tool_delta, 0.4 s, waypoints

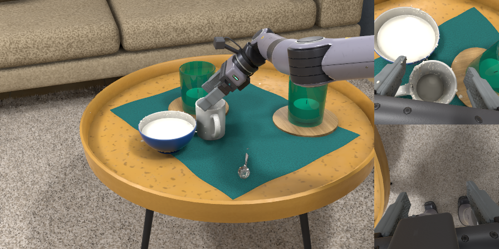R 639 565 1256, 0 100 0, 97 0 24, 94. L 27 600 1188, -72 69 8, 13 1 99, 94. Camera 1135, -2 50 87, 100 4 0

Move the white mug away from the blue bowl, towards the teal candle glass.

L481500518
